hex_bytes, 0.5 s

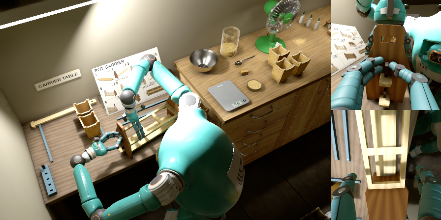R -196 1286 1003, 2 100 0, 62 -1 -78, 126, tips 0 -76 145, 12 74 147, -12 74 147. L -271 1286 947, 75 5 65, 66 0 -76, 13, tips 0 16 145, 12 -13 146, -12 -14 147. Base. Camera 1443, -2 75 66, 100 2 0

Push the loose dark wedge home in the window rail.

800800800800800800000800800800800800800800800800892752805800800800D978007F4800800800800800800800800800800
